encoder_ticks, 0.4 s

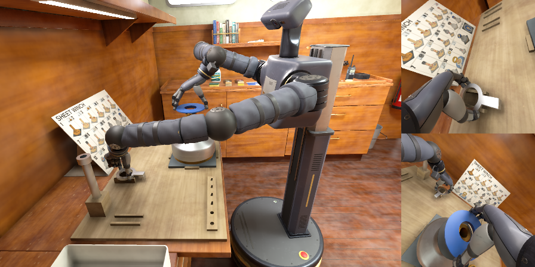R joints 110 9 -88 108 73 -99 102, 460 54 244, 3 0 -100, 99 -10 3, 96, tips 15 -18 119, 21 110 122, 4 110 123, -12 106 122, -28 103 103. L joints 83 23 -91 36 120 -59 -57, 724 193 46, 0 0 -100, -52 86 0, 66, tips 15 -7 125, 24 -88 126, 6 -88 125, -10 -42 56, -22 -42 51. Torso joints 642. Base. Camera 454 867 510, -4 -90 -43, -100 6 -4
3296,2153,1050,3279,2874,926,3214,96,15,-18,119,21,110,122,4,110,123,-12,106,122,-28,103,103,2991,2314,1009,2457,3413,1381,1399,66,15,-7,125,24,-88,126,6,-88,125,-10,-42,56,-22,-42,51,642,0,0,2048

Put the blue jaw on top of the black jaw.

3293,2156,1048,3284,2871,928,3216,96,13,-9,121,20,97,126,5,103,124,-12,103,123,-28,103,103,2991,2315,1009,2458,3413,1382,1400,51,17,-41,119,22,-68,125,6,-69,122,-10,-42,56,-21,-41,52,642,0,0,2048
